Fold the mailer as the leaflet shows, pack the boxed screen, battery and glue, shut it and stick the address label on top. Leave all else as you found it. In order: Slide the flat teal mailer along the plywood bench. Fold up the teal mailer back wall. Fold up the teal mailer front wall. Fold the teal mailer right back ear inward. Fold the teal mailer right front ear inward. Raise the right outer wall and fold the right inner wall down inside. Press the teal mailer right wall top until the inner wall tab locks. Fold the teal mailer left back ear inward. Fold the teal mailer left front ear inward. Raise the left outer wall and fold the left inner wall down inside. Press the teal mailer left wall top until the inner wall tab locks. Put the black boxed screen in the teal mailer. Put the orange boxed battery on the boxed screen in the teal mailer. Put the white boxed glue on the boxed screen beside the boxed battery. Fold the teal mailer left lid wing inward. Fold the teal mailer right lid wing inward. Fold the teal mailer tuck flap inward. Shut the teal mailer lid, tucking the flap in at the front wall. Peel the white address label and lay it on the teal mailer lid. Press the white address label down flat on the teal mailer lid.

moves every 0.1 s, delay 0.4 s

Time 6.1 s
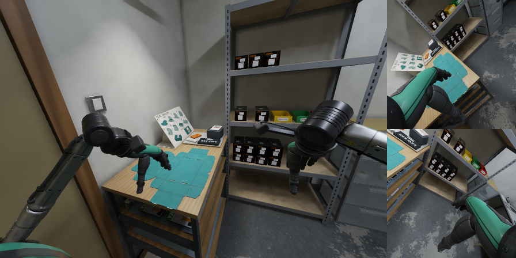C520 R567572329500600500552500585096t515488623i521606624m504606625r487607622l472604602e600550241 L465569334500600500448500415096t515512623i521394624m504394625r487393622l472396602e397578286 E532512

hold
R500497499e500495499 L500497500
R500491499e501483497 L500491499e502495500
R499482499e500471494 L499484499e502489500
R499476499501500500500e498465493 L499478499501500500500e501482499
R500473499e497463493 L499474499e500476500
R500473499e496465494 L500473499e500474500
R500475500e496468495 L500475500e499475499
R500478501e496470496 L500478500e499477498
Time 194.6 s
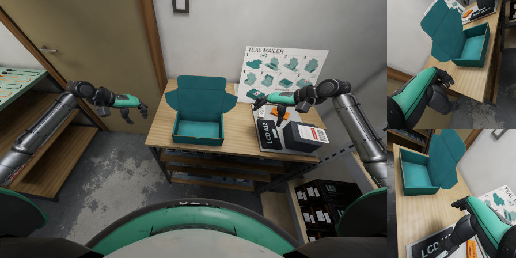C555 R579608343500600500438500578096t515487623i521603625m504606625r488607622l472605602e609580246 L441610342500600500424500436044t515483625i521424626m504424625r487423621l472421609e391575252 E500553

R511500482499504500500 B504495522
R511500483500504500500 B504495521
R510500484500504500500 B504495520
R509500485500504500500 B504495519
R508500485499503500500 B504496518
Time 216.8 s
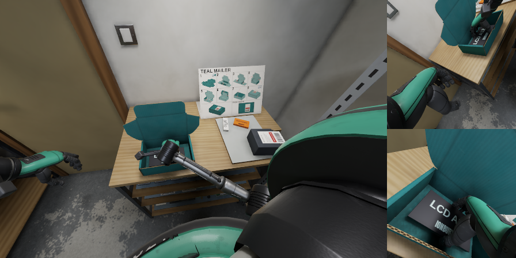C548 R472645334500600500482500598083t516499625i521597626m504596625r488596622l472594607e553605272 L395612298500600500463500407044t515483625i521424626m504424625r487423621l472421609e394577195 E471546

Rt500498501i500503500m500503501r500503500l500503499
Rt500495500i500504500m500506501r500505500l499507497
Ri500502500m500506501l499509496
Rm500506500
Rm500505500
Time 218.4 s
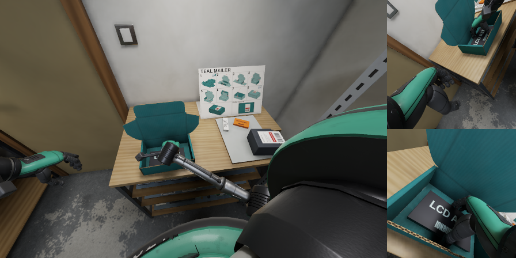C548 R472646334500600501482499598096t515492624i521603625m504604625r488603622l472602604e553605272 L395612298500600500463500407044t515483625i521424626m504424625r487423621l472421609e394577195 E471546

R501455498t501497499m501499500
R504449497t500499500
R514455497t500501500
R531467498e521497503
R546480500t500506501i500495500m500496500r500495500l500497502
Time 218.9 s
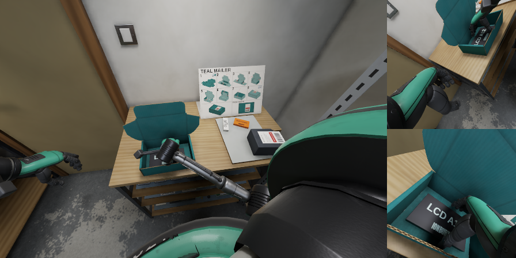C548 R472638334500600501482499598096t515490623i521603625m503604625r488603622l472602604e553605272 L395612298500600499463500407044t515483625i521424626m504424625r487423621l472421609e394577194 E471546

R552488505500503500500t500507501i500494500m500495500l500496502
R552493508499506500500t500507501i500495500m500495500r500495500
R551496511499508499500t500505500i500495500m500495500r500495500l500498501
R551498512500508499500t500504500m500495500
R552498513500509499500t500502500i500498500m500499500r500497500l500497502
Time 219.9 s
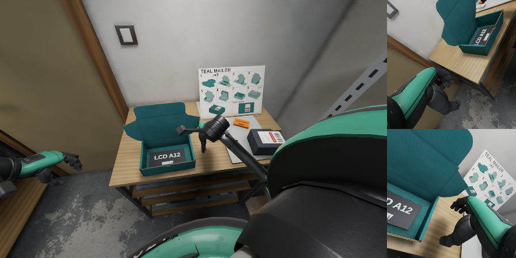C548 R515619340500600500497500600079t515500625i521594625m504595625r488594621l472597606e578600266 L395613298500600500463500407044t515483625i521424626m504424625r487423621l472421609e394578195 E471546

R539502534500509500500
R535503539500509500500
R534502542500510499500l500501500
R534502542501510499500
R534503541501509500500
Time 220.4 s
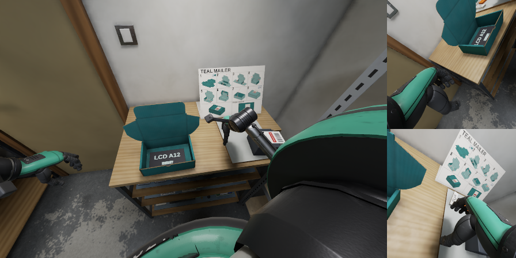C548 R540618350500600500513500599078t515500625i521593625m504594625r488594621l472594607e587596261 L395613298500600500463500407044t515483625i521424626m504424625r487423621l472421609e394578195 E471546

R533504540501509500500e500493525
R532504539501508499500
R530505536501506499500
R525509531
R522512527
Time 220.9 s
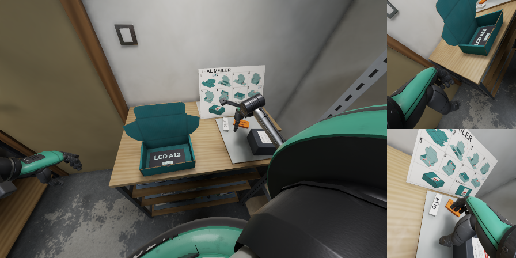C548 R558620372499600499530501595078t515500625i521593625m504594625r488594621l473594608e586595273 L395613298500600500463500407044t515483625i522424626m504424625r487423621l472421609e394577195 E471546

R521513525
R517511521
R509506512
R502502504500500500500
hold
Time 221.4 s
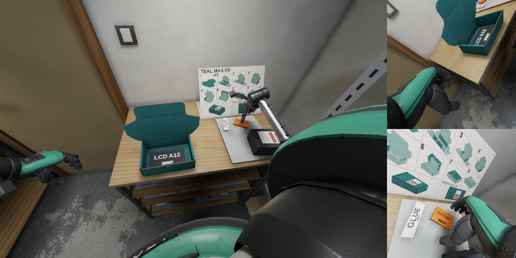C548 R572625389500600500537500593078t515500625i521593625m504594625r488594621l473594608e585591284 L395613298500600500463500407044t515483625i522424626m504424625r487423621l472421609e394577195 E471546

hold
hold
R498512502
R497523504500499500500
R497526504500498500500
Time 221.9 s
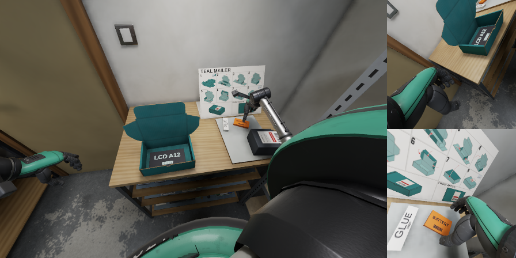C548 R576627394500600500537500593078t515500625i521593625m504594625r488594621l473594608e584589288 L395613298500600500463500407044t515483625i522424626m504424625r487423621l472421609e394577195 E471546

R499524503
R499523502
R500520501501500500500
R500512500
hold
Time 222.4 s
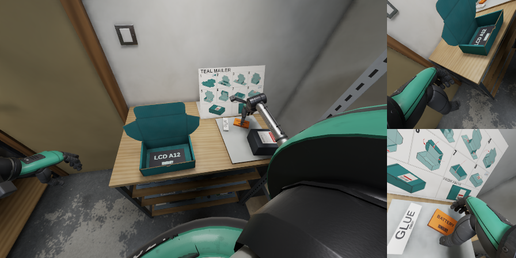C548 R575636395500600499535501594078t515500625i521593625m504594625r488594621l473594608e582590289 L395613298500600500463500407044t515483625i521424626m504424625r487423621l472421609e394577194 E471546

hold
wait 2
R500500500
R500502500
R500504500
R500505500
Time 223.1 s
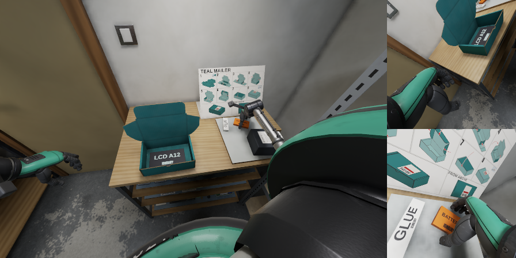C548 R575643396500600500535500594078t515500625i521593625m504594625r488594621l473594608e580591288 L395613298500600500463500407044t515483625i522424626m504424625r487423621l472421609e394577195 E471546

R500505499
R500499500
R500499499
hold
hold
R500500500
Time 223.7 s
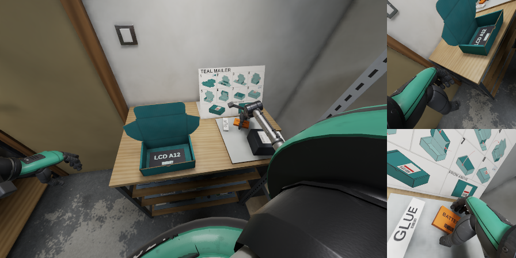C548 R575644396500600501535499594078t515500625i521593625m504593625r488594621l473594608e580592289 L395613298500600500463500407044t515483625i521424626m504424625r487423621l472421609e394578195 E471546

hold
Rt500502500i500497500m500497500r500496500l500496501
R500499500t500508500i500491500m500491500r500491500l500491502
Rt500510500i500488500m500488500r500488500l499487501
Rt500510500i500488500m500488500r500488500l499491500
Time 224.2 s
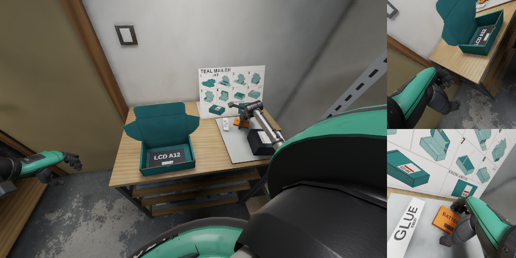C548 R575644396500600500535500594078t515500625i521593625m504594625r488594621l473594608e580592288 L395613298500600500463500407044t515483625i522424626m504424625r487423621l472421609e394578195 E471546

Rt500510500i500489500m500488500r500488500
Rt500509500i500495500m500495500r500495500l500500499
R500499500t500499500i500499500m499500500r499500500l500498499
Rt500505499i500499499m500501499r499500500
Rt500510499i500496499m500499499r500499500l500498500
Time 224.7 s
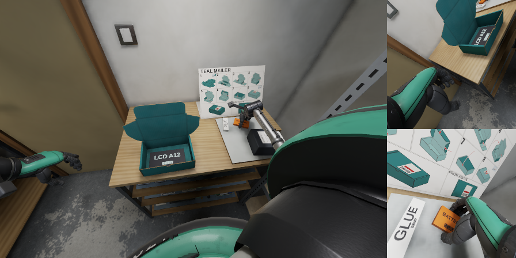C548 R575643396500600500535500594057t515510625i521582625m504583625r488582622l473579610e580591288 L395613298500600500463500407044t515483625i522424626m504424625r487423621l472421609e394577195 E471546

Rt500513498i500494499m500497499
Rt500512499r501498500
R500496499t500513499i500491500m500494500l500497500
R500492499
R500487500i500491499
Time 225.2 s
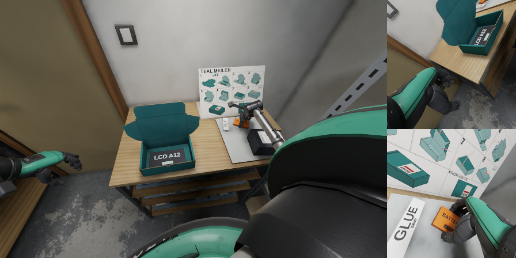C548 R575643396500600500535500594053t516511624i521579625m504579625r487579622l473577609e580591288 L395613298500600500463500407044t515483625i521424626m504424625r487423621l472421609e394577195 E471546

R500483501i500492499
R500477500
R500475500
R500484499
hold
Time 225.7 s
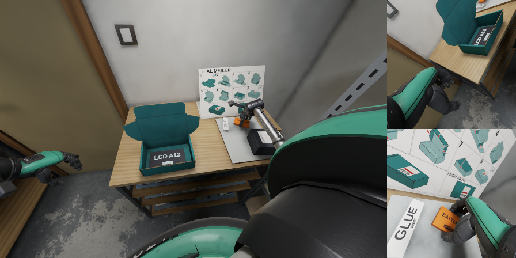C548 R575640395500600500535500594051t516511624i521578626m504578626r488578622l473574609e581591288 L395613298500600500463500407044t515483625i522424626m504424625r487423621l472421609e394577195 E471546

hold
R499497499500498500500
R494482492500492500500
R487469483500486500500
R479473472500483500500
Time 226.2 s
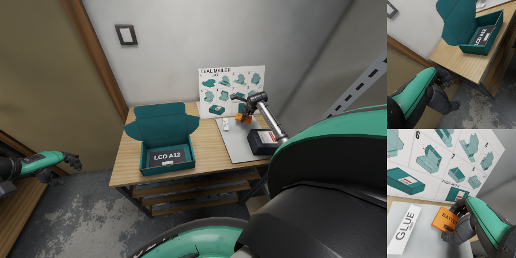C548 R575632395500600500535500594051t516511624i521577626m504578626r488578622l473574609e582590289 L395613298500600500463500407044t515483625i522424626m504424625r487423621l472421609e394577195 E471546

R472486463499482500500
R468494459499482500500
R467498458500482500500
R466500457500483500500
R466499456499483501500
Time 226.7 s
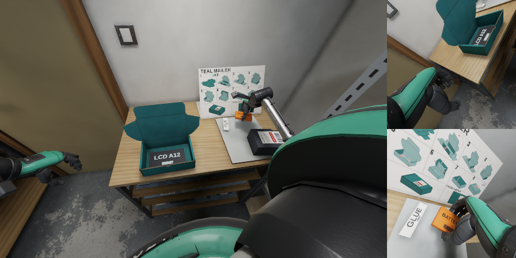C548 R570623389500600500519500598051t516511624i521577626m504578626r488578622l473574609e587589284 L395613298500600499463500407044t515483625i522424626m504424625r487423621l472421609e394577194 E471546

R466499456499483501500
R466499457499482500500e510496476
R466500457499482500500e510495478
R467500459499483500500e508495481
R465500469499483501500
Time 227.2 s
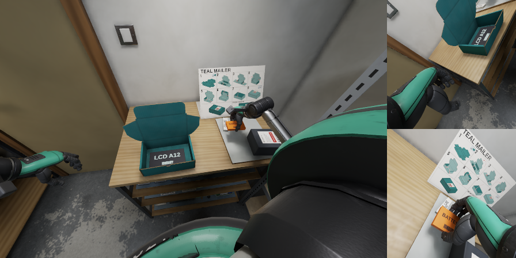C548 R553621367500600500487500599051t516511624i521577626m504578626r488578622l473574609e592591268 L395613298500600499463500407044t515483625i521424626m504424625r487423621l472421609e394578195 E471546

R464500481500482501500
R465500489500481501500
R465500492499481500500
R465500493500481500500
R465500492500481501500
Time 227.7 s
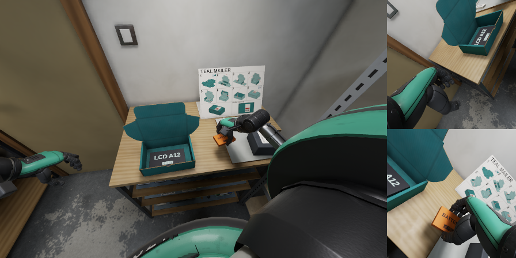C548 R537621347501600500460500592051t516511624i521577626m504578626r488578622l473574609e596589259 L395613298500600500463500407044t515483625i522424626m504424625r487423621l472421609e394577195 E471546

R464500492500482501500
R464500492500482500500
R465500492500481500500
R465500493500481501500
R465500493500482501500
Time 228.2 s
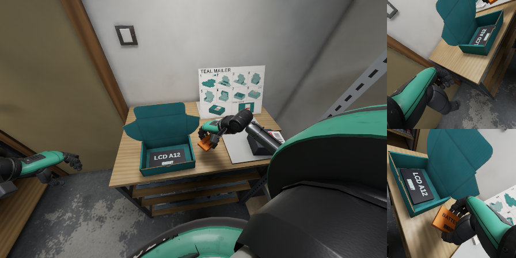C548 R518622341501600500431501572051t516511624i521577626m504578626r488578622l473574609e595589269 L395613298500600499463500407044t515483625i522424626m504424625r487423621l472421609e394578194 E471546

R464500492500482501500
R464500492500482501500
R465500492500482501500
R465499492500481501500t500514499i500493499m500496499r499498499e471507517
R465500492500481500500
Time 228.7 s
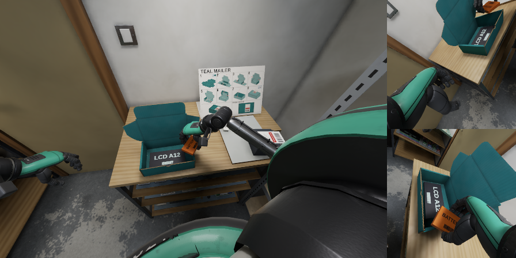C548 R497622336501600500409501541051t516511624i521577626m504578626r488578622l473574609e588590282 L395613298500600499463500407044t515483625i521424626m504424625r487423621l472421609e394578195 E471546

R464503493500482500500
R463505495500482501500
R463509496500483501500
R467514498500485500500
R480524499500490500500
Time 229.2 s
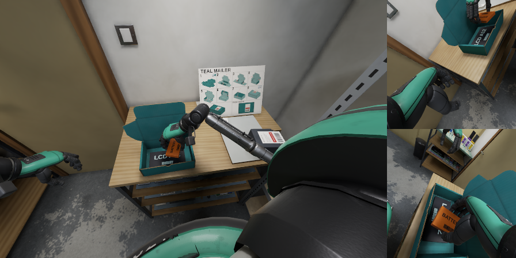C548 R478622332500600500400500508051t516511625i521577626m504578626r487578621l473574609e573592292 L395613298500600499463500407044t515483625i522424626m504424625r487423621l472421609e394577195 E471546

R493531500
R500531500
R502525500
R501517500
R500510500t500511499i500495499m500497499r500499500
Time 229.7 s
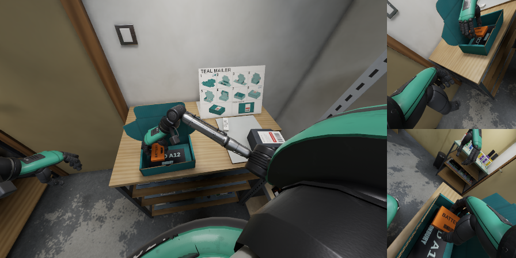C548 R462629330501600499402501480051t516511625i521578625m504578625r487578621l473574609e557593299 L395612298500600499463500407044t515483625i521424626m504424625r487423621l472421609e394577195 E471546

R500505500t500504500i500498500m500499500
Rt500499500i500501500m500501500r500501500l500501500
Rt500499500i500501500m500501500r500501500l500502500
Rt500498500i500502500m500502500r500502500l500503500
Rt500498500i500502500m500503500r500503500l500503500
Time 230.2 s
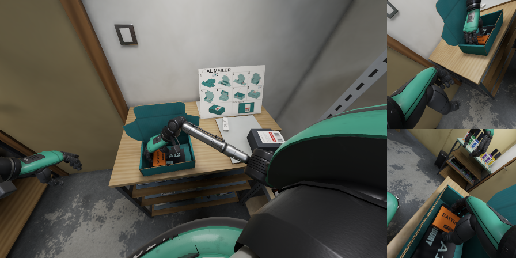C548 R461641330500600499402500479051t516511625i521578625m504578625r487578621l473574609e556595296 L395612298500600500463500407044t515483625i522424626m504424625r487423621l472421609e394577195 E471546

Rt500495500i500507500m500507500r500507500l500507500
Rt500496500i500507500m500507500r500507500l500513500
Rt499499500l500511500
Rr501503500
hold
hold
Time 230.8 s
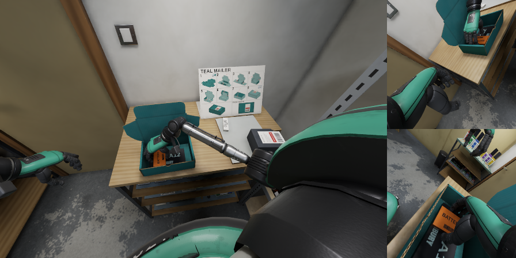C548 R461642330500600500402500479059t516508625i521582626m504582626r487582621l473578609e556595296 L395612298500600500463500407044t515483625i521424626m504424625r487423621l472421609e394577195 E471546

hold
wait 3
R500478499
R502457498
R511453498
R521461499
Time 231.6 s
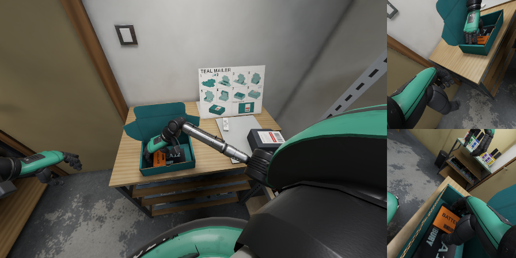C548 R461642330500600500402500479065t515506625i521587625m504587625r488587621l473589609e556595296 L395612298500600500463500407044t515483625i521424626m504424625r487423621l472421609e394577195 E471546

R535472500
R545480502t500502500i500498500m500497500r500497500l500499500
R550489506500502500500t500508500i500492500m500492500r500495500l500493500e540492490
R551495511500503500500t500501500i500499500m500499500r500494500l500495500
R551499513499503500500t500506500i500497500m500499500r500494500l500495500
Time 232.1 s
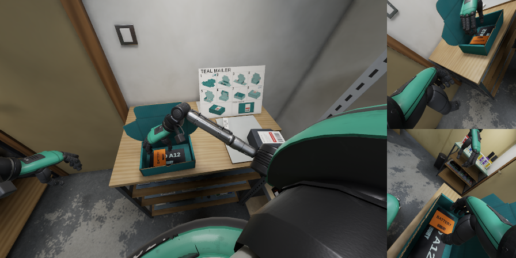C548 R467623329500600500402500480065t515506625i521587625m504587625r488588621l473589609e561592299 L395612298500600500463500407044t515483625i521424626m504424625r487423621l472421609e394577195 E471546

R551499513499503499500t500502500i500497500m500496500l500499500
R551499513500504499500t500503500m500495500r500496500l500496500
R551498513500504499500t500504500i500495500m500495500
R551498513500504500500t500501500i500499500m500499500e529485483
R551498513500504500500t500506499i500497499m500498499e525487482
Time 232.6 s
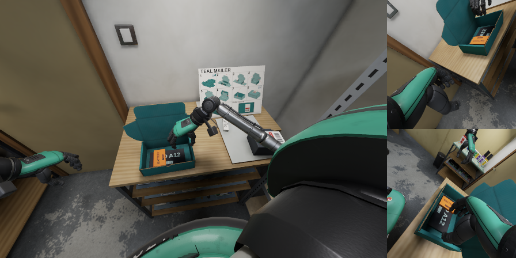C548 R494619334499600500401499484057t515511625i521583626m504584626r488581621l473583609e582587294 L395613298500600500463500407044t515483625i521424626m504424625r487423621l472421609e394577195 E471546

R551499513500503499500t500501500i500499500m500498500e521488483
R550499514500503499500t500503500i500498500
R544500521499504499500t500499500
R535502530499506499500t500501500
R526503540500507499500t500499500
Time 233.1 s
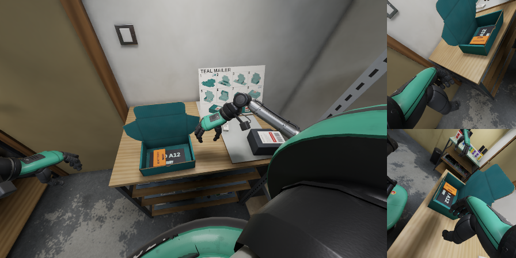C548 R518617341499600500400499490047t515515625i521578625m504578625r488578621l473579609e599578286 L395612298500600500463500407044t515483625i521424626m504424625r487423621l472421609e394577195 E471546

R519504547500507500500i500501500
R516504550500507500500
R516505549501506499500
R515508544501505499500
R512512538
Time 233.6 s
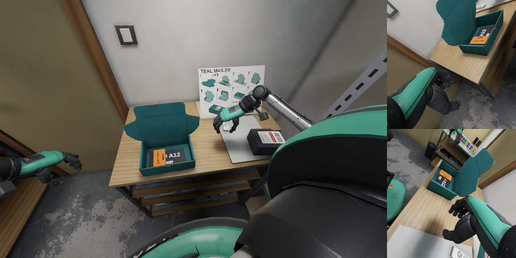C548 R540618357500600499400500500044t515517624i521576625m504576626r488578621l473579609e602575285 L395612298500600500463500407044t515483625i521424626m504424625r487423621l472421609e394577195 E471546

R510516533501502500500
R508516528
R505511517
hold
hold
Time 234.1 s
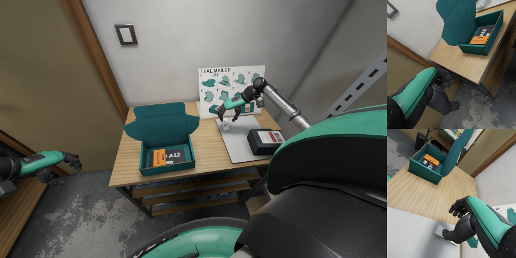C548 R548623380500600499400500509045t515517624i521577625m504576626r488578621l473579609e592573300 L395612298500600500463500407044t515483625i521424626m504424625r487423621l472421609e394577195 E471546

hold
hold
hold
R501512500
R502523500
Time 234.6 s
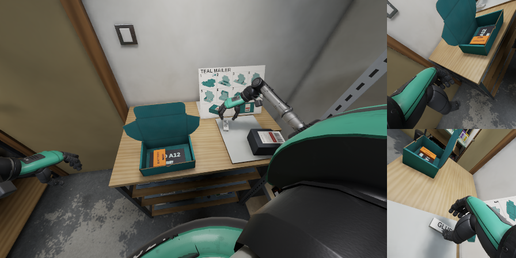C548 R550626386500600500400500510045t515516624i521577625m504576626r488578621l473579609e585573306 L395612298500600499463500407044t515483625i521424626m504424625r487423621l472421609e394577194 E471546

R502527500
R501524501
R501522500
R500520500
R500513500
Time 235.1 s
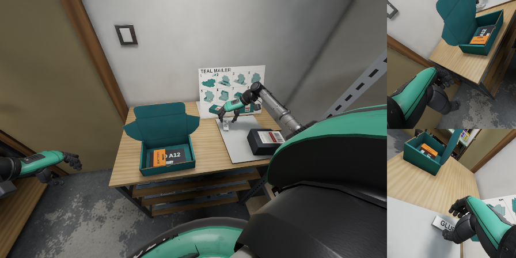C548 R550633386500600500400500510045t515516624i521577625m504576626r488578621l473579609e584574306 L395612298500600500463500407044t515483625i522424626m504424625r487423621l472421609e394577195 E471546

hold
hold
hold
hold
hold
